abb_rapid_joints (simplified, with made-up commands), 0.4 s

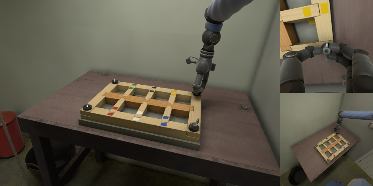R joints 71 72 -93 80 -69 2 119, 658 -719 89, -3 7 -100, 93 -37 -5, 12, tips 0 -21 159, 15 16 160, -15 12 159. Torso joints 916. Base. Camera -218 -532 499, 89 10 -45, 12 -99 3
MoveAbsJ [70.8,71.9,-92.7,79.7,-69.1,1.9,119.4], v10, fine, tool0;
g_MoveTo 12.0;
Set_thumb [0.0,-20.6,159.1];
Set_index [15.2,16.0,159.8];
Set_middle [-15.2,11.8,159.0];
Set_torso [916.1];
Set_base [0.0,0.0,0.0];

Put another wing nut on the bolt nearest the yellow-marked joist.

MoveAbsJ [70.0,71.7,-91.6,79.5,-69.7,1.8,126.8], v20, fine, tool0;
g_MoveTo 24.7;
Set_thumb [0.0,-28.6,158.8];
Set_index [15.2,25.2,160.1];
Set_middle [-15.2,22.9,159.4];
